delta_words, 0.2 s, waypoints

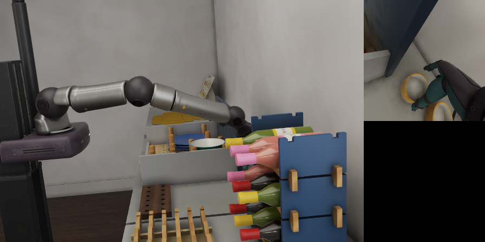R 253 470 1420, 0 100 0, 84 0 54, 96, tips 15 -12 123, 23 101 126, 7 107 125, -10 40 66, -21 39 59. Base. Camera 556, -2 19 98, 100 8 0

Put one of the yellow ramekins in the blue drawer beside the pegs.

R down 14 near 5 tipaway 0t500500500i500504498m500499501r500500500l500500500 B500500500
